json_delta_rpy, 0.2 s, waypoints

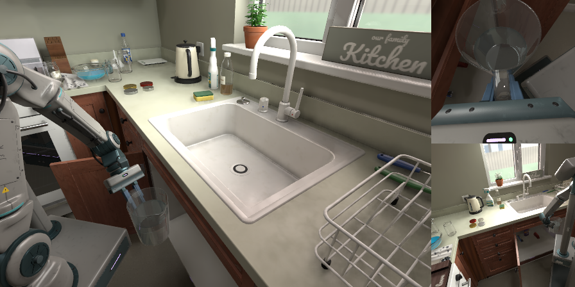R 193 271 766, 52 -30 -80, -49 -87 1, 22. Camera 541 -181 1318, -16 84 -52, 98 19 0

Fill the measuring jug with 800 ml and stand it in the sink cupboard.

{"arm": {"position": {"x": -1.0, "y": 0.6, "z": -40.1}, "rotation": {"roll": 0.0, "pitch": 0.1, "yaw": 0.0}, "grip": 0.00}}
